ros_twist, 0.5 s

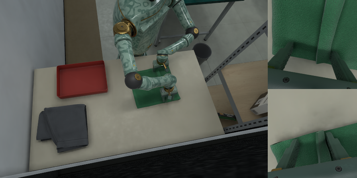R 533 -238 24, 33 -12 -93, -61 -78 -12, 56. L 332 -82 23, 7 8 -99, -61 -78 -11, 77. Base. Camera 542 -726 1136, -21 32 -93, 75 66 6

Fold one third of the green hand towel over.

right_twist: {linear: {x: -0.007, y: -0.010, z: -0.001}, angular: {x: 0.00, y: 0.00, z: 0.00}}
right_gripper: {position: 0.051}
left_twist: {linear: {x: -0.013, y: -0.016, z: -0.003}, angular: {x: 0.01, y: -0.01, z: 0.00}}
left_gripper: {position: 0.070}
cmd_vel: {linear: {x: 0.000, y: 0.000}, angular: {z: 0.000}}
